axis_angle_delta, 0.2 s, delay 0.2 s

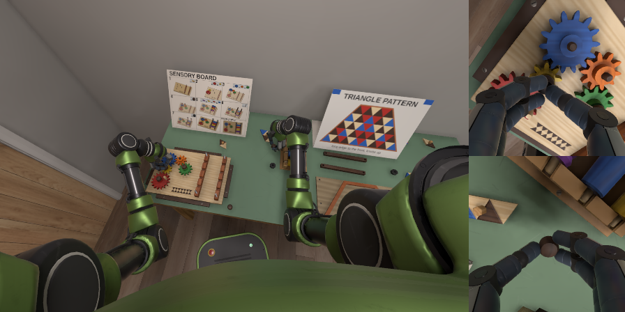R 543 -282 75, 1 1 -100, -92 -39 -1, 13, tips 0 -15 145, 12 15 146, -12 15 146. L 520 248 73, 0 1 -100, 32 -95 0, 0, tips 0 7 145, 12 -8 146, -12 -9 146. Base. Camera 94 -11 839, 48 -8 -87, -16 -99 0

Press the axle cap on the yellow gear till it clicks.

right position: 3.3 5.9 0.9; rotation: 0.00 0.03 1.00 7.2; gripper: 0.0; thumb: 0.0 0.8 -0.3; index: 0.0 -0.9 -0.3; middle: 0.0 -0.9 -0.3
left position: 0.6 0.7 2.9; rotation: -0.01 0.02 1.00 13.4; gripper: 0.1; thumb: 0.0 -0.3 -0.1; index: 0.0 0.5 -0.1; middle: 0.0 0.5 -0.1
base: 0.0 0.0 0.0
